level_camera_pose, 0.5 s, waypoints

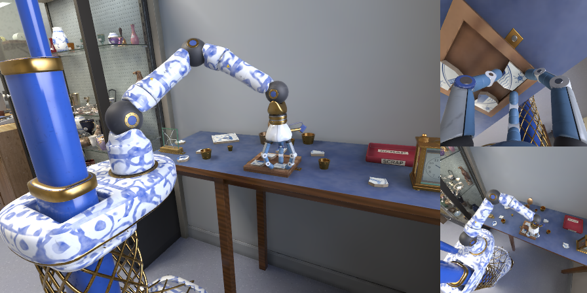R 185 366 879, 3 100 0, -31 1 -95, 47, tips 0 -32 146, 27 16 147, -27 16 146. Base. Camera 399, -2 31 95, 100 8 0
R546591470503600500469501405047t500500500i500500500m500500500 B500500500

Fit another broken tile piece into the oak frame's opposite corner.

R546591470503600500469501405075t500488500i510506500m484509500
